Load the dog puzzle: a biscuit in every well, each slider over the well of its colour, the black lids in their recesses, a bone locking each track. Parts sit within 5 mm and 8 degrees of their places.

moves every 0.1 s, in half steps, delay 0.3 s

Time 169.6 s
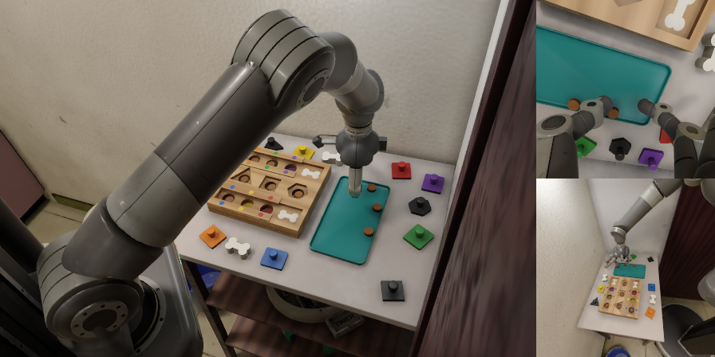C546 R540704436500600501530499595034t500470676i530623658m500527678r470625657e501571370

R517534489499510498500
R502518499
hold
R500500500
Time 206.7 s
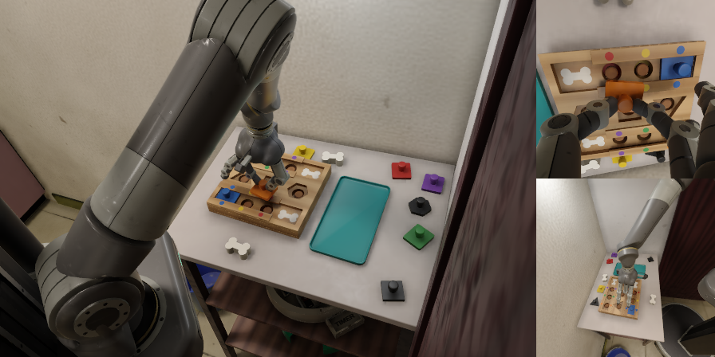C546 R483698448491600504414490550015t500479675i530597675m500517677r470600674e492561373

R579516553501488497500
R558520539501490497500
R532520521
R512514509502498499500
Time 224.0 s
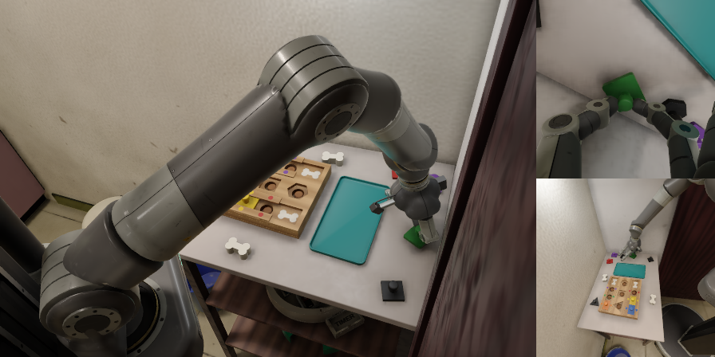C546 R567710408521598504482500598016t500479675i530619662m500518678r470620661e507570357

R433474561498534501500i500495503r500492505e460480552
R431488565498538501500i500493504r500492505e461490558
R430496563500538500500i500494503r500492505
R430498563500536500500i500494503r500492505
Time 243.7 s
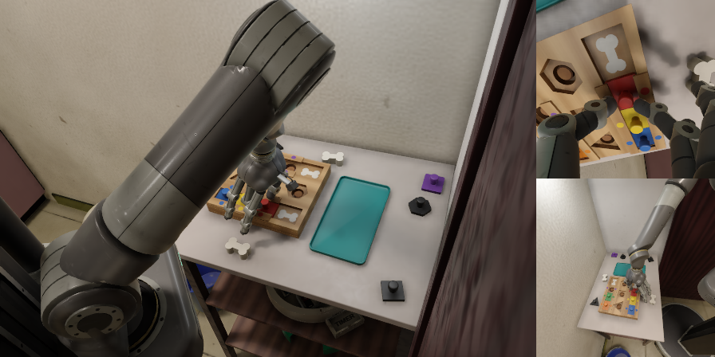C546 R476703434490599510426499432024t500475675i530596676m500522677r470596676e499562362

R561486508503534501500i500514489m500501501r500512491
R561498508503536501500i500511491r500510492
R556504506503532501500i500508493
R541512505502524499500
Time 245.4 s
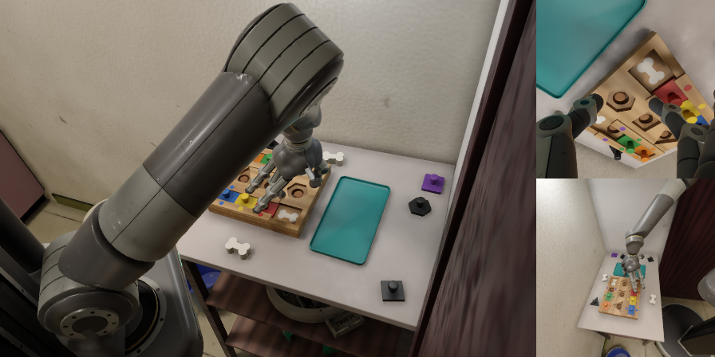C546 R498699436494599516405499468100t500439683i530607670m500563684r470607670e500561356

Rt500493498r500497501
R502500499500502500500t500500499i500495501m500497500r500494501
R510500501500506500500t500511500i500487501m500489500r500487501
R520500503502512499500i500488500m500489500r500488500
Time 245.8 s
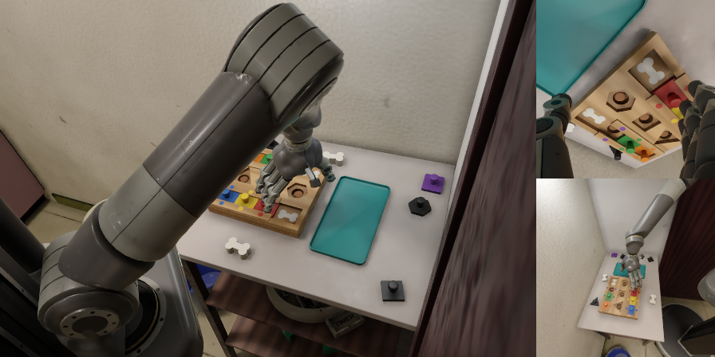C546 R498699436494599516405499468152t500410677i530591678m500589678r470592678e500561356

R537500505502522499500t500510499i500490499m500490499r500489499
R554500507503530501500t500508499i500490499m500490499r500490499
R561500508503536501500t500507500i500489500m500489500r500489500
R563500507502536499500t500506500i500488500m500489500r500488500
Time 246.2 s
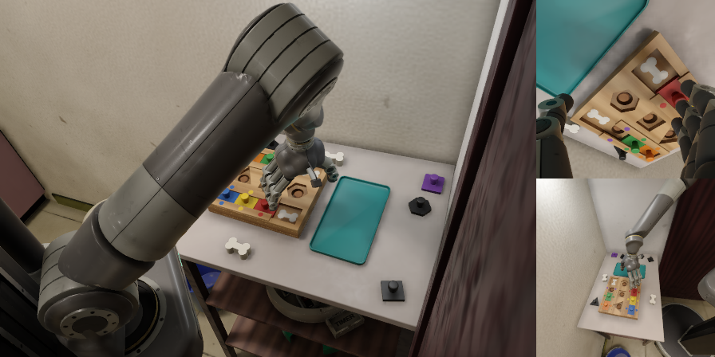C546 R501699437495598517403500475137t500418677i530578679m500579679r470579679e500561356

R561500508502536499500t500507500i500488500m500488500r500488500
R563500507502536499500t500507499i500488500m500489500r500488500
R564500508502536499500t500508499i500488500m500488500r500488500
R564500508502538499500t500509499i500488500m500488500r500488500
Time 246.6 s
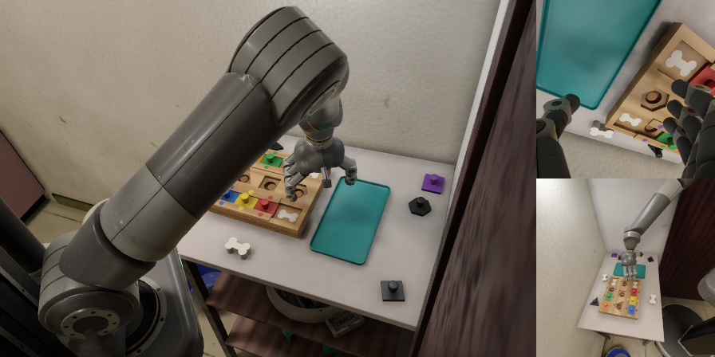C546 R515699439500598519400500502117t500426677i530566678m500566678r470566678e501562356

R562498509504538498500t500510500i500488500m500488500r500488500
R564498508504536498500t500510500i500488500m500488500r500488500
R563500507502536499500t500511500i500488500m500488500r500488500
R561500508501536497500t500511500i500488500m500488500r500488500
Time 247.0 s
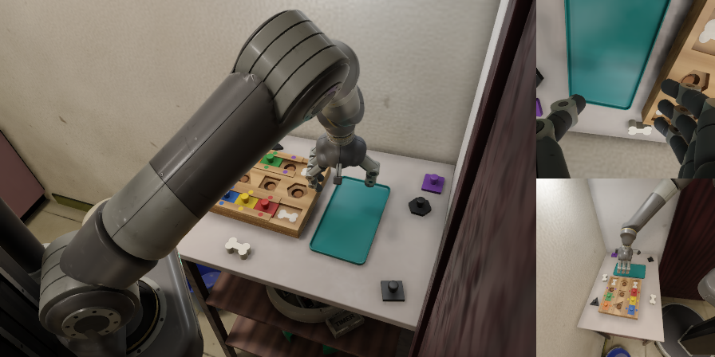C546 R529699441506598520405499531094t500435676i530552678m500552678r470551678e502564359

R562500509503536496500t500511500i500488500m500488500r500488500
R562500509503536496500t500512500i500488500m500488500r500488500
R564500508501536497500t500512500i500495500m500495500r500495500
R564500508501536497500t500512500i500495500m500495500r500495500
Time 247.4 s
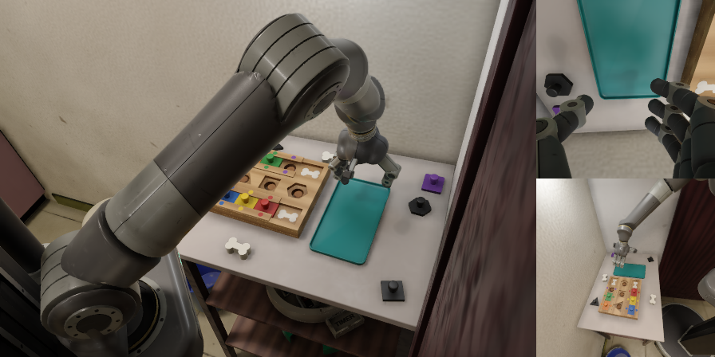C546 R545699443513597519420499560066t500448676i530536678m500537678r470536678e502567363

R562500509501538497500t500512500m500496500
R562500509501536497500t500512500
R563498511503536496500t500501500i500498500m500498500
R562500509503536496500t500505498i500496499m500496499r500496499
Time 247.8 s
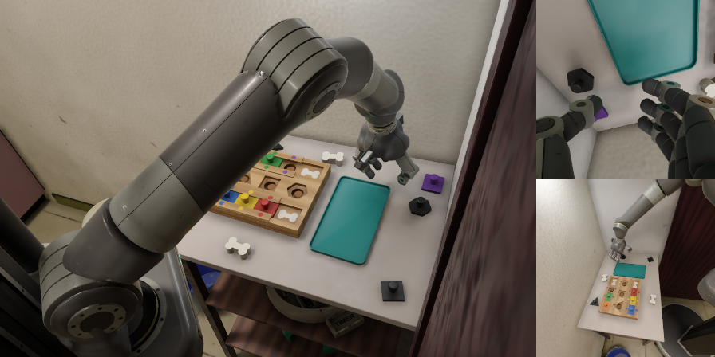C546 R558699445518597515437500578048t500459676i530529678m500530678r470529678e503573369

R564504508501536497500t500502500i500499500m500499500r500499500
R563508511501536497500t500507498i500498499m500497499r500498499
R560520510500536496500t500511498i500496499m500496499r500496499
R555530509500532496500t500500501i500501500m500501500r500501500
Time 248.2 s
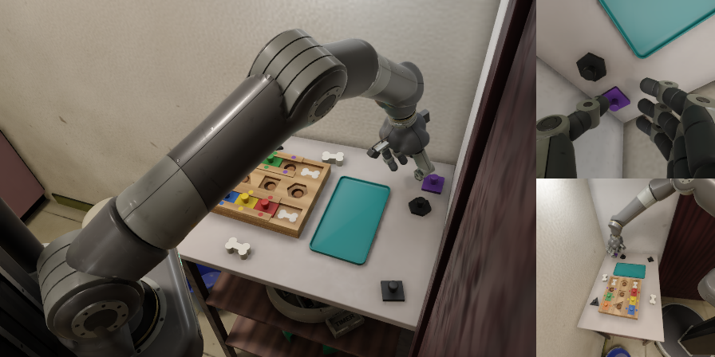C546 R572699447523597510462499592037t500466675i530526678m500526678r470526678e504581375

R538536507501522497500t500502500i500499500m500499500r500499500
R519532501501510497500t500498502i500503501m500504501r500503501
R506518499
hold
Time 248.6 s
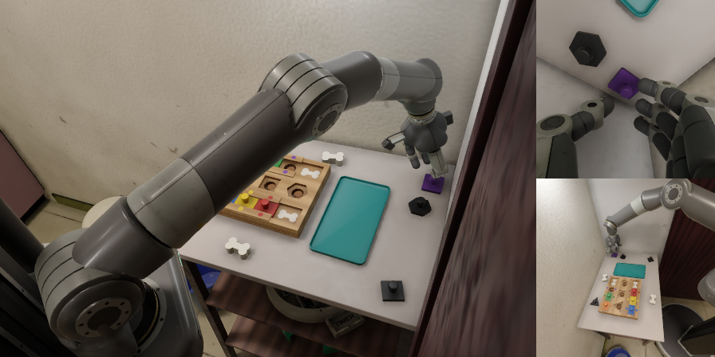C546 R586705449526596503488500599030t500471675i530525677m500525677r470525677e505596382

R500500500500500500500m500501500
Ri500501500
hold
R498502501
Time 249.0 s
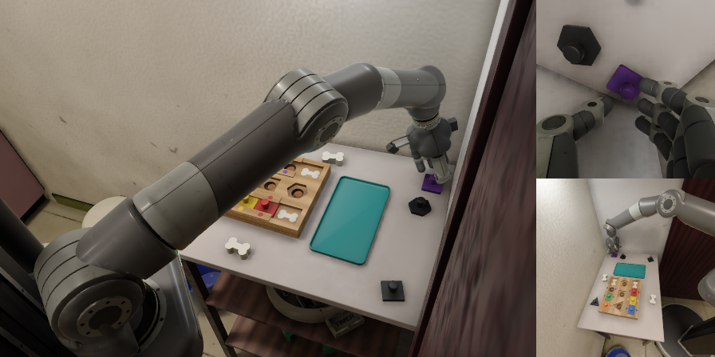C546 R586708449527596503490500599033t500471676i530526678m500527678r470527678e505598383

R500514500
R499526498500502500500
R499528498
R500518500
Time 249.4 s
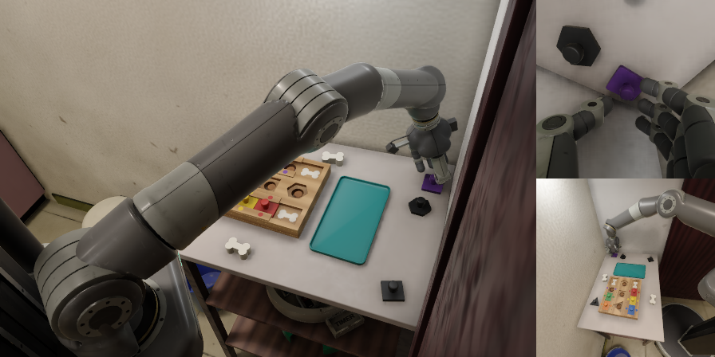C546 R586709449527596503490500599033t500471676i530527678m500527678r470527678e505600383

R500508500
hold
hold
hold
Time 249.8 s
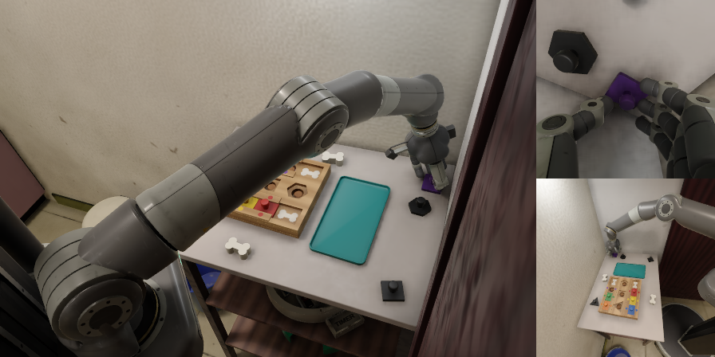C546 R586713449527596503491500600033t500471676i530527678m500527678r470527678e505602384

R502500499t500505500i500496500m500496500r500496500
Rt500512500i500488500m500488500r500488500
R500502500t500509500i500492500m500492500r500492500
Rt500504499i500498500m500498500r500498500
Rt500506498i500498499m500498499r500499499
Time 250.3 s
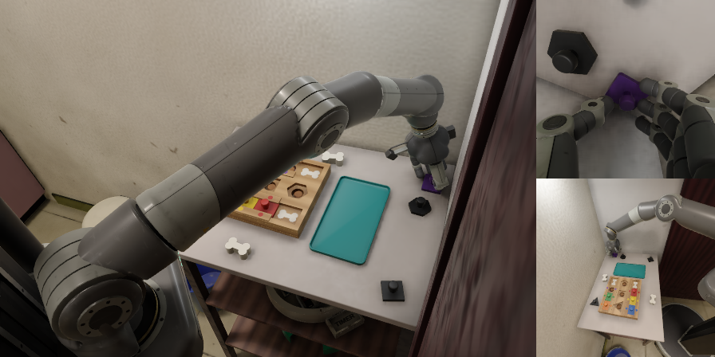C546 R586714449527596503490500600026t500474676i530524678m500524678r470523678e506603384

R498496501t500508496i500497498m500495498r500497498
R492488502t500508497
R481478506502500499500i500497499m500493498r500497499e501470490
R454472516504498500500e493446490
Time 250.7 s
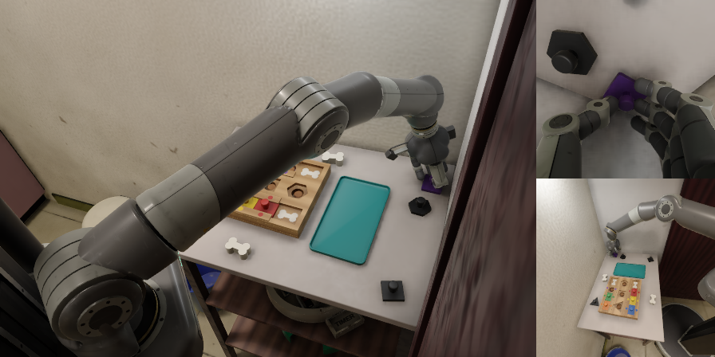C546 R586714449527596503490500600018t500480675i530518677m500521678r470518677e505602384

R429474525507498501500
R414482531508498502500
R416492530506498503500
R443506520505498502500
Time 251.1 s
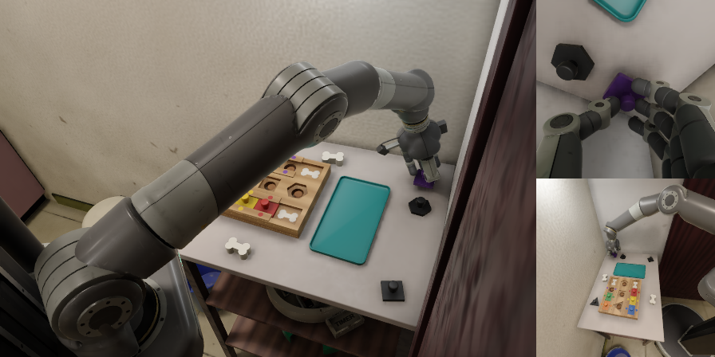C546 R574708453527596507489496599017t500481675i530516676m500522678r470516676e503591383

R469514510
R488510502
hold
hold
